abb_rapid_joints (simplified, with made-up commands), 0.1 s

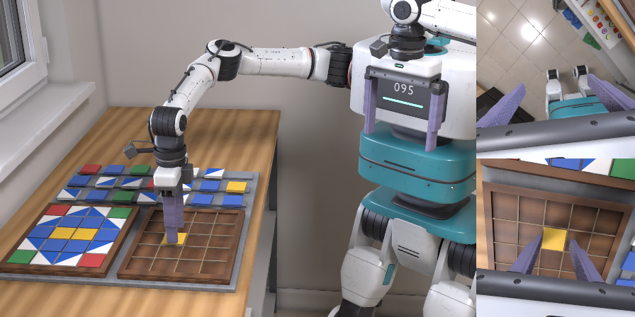R joints 101 35 -113 64 105 -80 80, 586 -292 50, 0 0 -100, -81 -59 0, 57. L joints 129 29 -86 113 -49 97 -92, 295 79 283, 0 0 -100, 0 -100 0, 128. Torso joints 350. Base. Camera 1394 681 787, -66 -63 -41, -68 73 -2
T_ROB_R: MoveAbsJ [101.1,34.9,-112.9,64.3,105.3,-79.5,79.8], v10, fine, tool0;
T_ROB_R: g_MoveTo 57.1;
T_ROB_L: MoveAbsJ [129.0,29.2,-85.7,112.8,-49.3,97.0,-92.4], v10, fine, tool0;
T_ROB_L: g_MoveTo 128.0;
Set_torso [349.9];
Set_base [0.0,0.0,0.0];

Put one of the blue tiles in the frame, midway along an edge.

T_ROB_R: MoveAbsJ [104.3,40.9,-112.7,74.6,104.1,-80.3,83.7], v500, fine, tool0;
